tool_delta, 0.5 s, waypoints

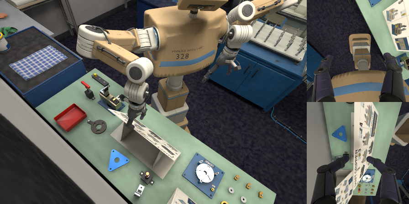R -33 672 354, -1 100 1, 62 0 79, 43, tips 0 -30 145, 0 30 146. L 355 588 580, 0 100 0, -93 0 -37, 126, tips 0 75 146, 0 -74 147. Base. Camera 1004, 5 82 57, 100 -6 0

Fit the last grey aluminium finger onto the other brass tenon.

R500500500t500500500i500500500 L501500500 B594538500
